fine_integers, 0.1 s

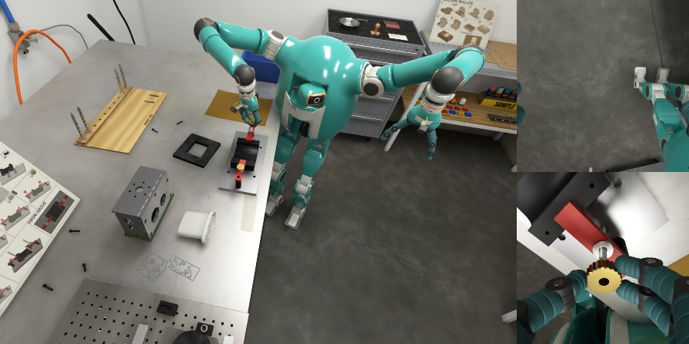R 366 -134 1030, -20 7 -98, -32 -95 0, 21, tips 0 -20 145, 12 18 147, -12 18 147. L 352 436 1193, 0 1 -100, 0 -100 -1, 126, tips 0 75 145, 12 -74 147, -12 -74 147. Base. Camera 1214 321 1804, -60 -28 -75, -50 86 8
36550,-13449,102988,-30483,5038,3198,2098,0,-2025,14486,1152,1765,14656,-1151,1801,14651,35238,43558,119284,-31363,-9,-77,12610,0,7514,14545,1152,-7407,14654,-1151,-7407,14654,0,0,0

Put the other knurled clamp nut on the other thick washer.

36542,-13447,102903,-30391,5070,3185,618,0,-1067,14131,1152,972,14374,-1152,962,14387,35209,43544,119295,-31366,-9,-80,12610,0,7514,14544,1151,-7407,14654,-1152,-7407,14654,7,-1,1
